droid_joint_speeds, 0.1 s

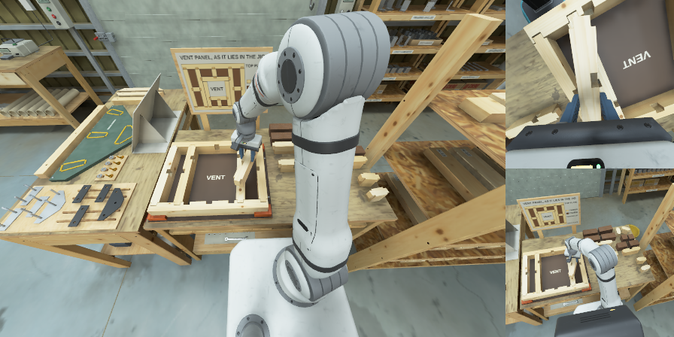R joints -20 18 117 -1 45 -139, 484 153 176, 1 -1 -100, 35 94 0, 37. Torso joints 543. Base. Head -2 52. Camera -1 148 718, 62 -2 -79, -4 -100 0

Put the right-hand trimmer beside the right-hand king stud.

[-0.47, 0.03, 0.03, -0.06, -0.05, -0.31, 0.76, 0.000, 0.000, 0.000, 0.00, 0.00, 0.00]
